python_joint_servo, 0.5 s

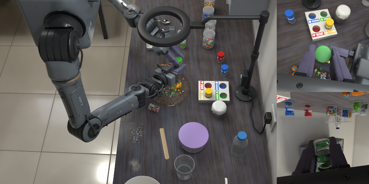R joints 2 18 -57 87 2 3 3, 394 102 120, 59 78 -23, -81 56 -17, 28. L joints -14 34 -38 123 7 -50 -158, 382 104 166, 64 -29 -71, -41 -91 0, 31. Torso joints 528. Base. Camera 421 -1015 1498, -12 57 -81, 99 10 -8
right.servo_j([0.035, 0.320, -0.995, 1.521, 0.043, 0.056, 0.046])
right.gripper.move(0.028)
left.servo_j([-0.248, 0.586, -0.670, 2.152, 0.120, -0.867, -2.755])
left.gripper.move(0.031)
torso.move(0.528)
base.move(0.000, 0.000, 0.000)

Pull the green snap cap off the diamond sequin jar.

right.servo_j([0.064, 0.322, -1.040, 1.492, 0.078, 0.081, -0.085])
right.gripper.move(0.000)
left.servo_j([-0.253, 0.623, -0.633, 2.239, 0.061, -0.933, -2.697])
left.gripper.move(0.000)
